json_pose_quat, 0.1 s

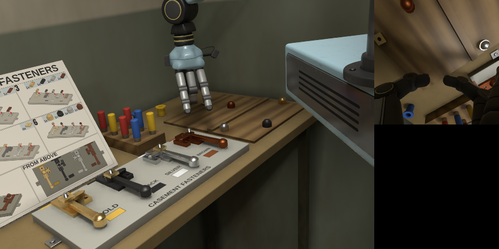R 695 366 70, -4 0 -100, -99 -11 4, 25, tips 0 -26 158, 30 124 157, 0 23 160, -30 123 159. Base. Camera -372 403 401, 94 -1 -35, -6 -99 -11
{"arm": {"position": [0.695, 0.366, 0.070], "rotation": [0.015, 0.743, -0.668, -0.014], "gripper": 0.025, "thumb": [0.000, -0.026, 0.158], "index": [0.030, 0.124, 0.157], "middle": [0.000, 0.023, 0.160], "ring": [-0.030, 0.123, 0.159]}, "base": [0.000, 0.000, 0.000]}

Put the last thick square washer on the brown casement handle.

{"arm": {"position": [0.761, 0.341, 0.068], "rotation": [0.014, 0.812, -0.584, -0.009], "gripper": 0.026, "ring": [-0.030, 0.125, 0.156]}}
